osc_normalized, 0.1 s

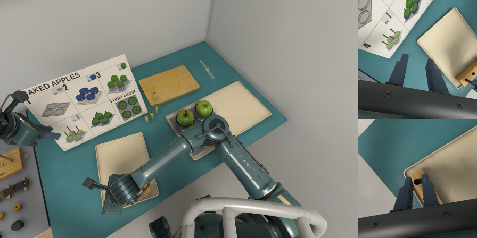R 315 240 108, 17 46 -87, 93 -38 -2, 17. L 550 332 249, 21 -31 -93, -84 -55 0, 32. Base. Camera 161 54 774, 46 -21 -86, -39 -92 2

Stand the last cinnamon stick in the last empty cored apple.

[0.000, 0.000, 0.000, 0.000, 0.000, 0.000, 0.90, 0.000, 0.000, 0.000, 0.000, 0.000, 0.000, 0.41, 0.000, 0.000, 0.000]
